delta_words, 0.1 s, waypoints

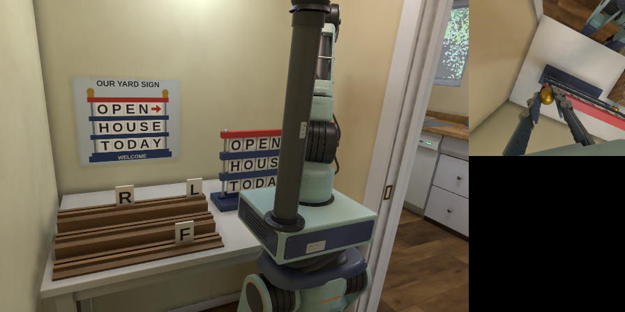R 290 222 1272, 1 100 0, -45 0 -89, 30. Base. Camera 572, 2 30 95, 100 -6 0

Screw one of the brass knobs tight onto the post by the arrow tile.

R away 1 cw 48 close 30 B500499500
